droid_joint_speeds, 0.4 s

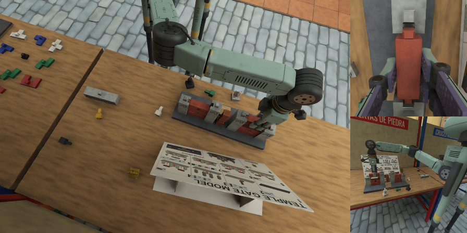R joints -20 107 -93 72 -73 93 2, 562 509 142, 0 0 -100, 100 0 0, 28. Torso joints 616. Base. Camera 891 274 761, -36 -8 -93, -34 94 5

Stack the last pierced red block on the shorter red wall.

[0.00, -0.01, -0.01, 0.01, -0.01, -0.01, 0.01, 0.84, 0.000, 0.000, 0.000, 0.000]
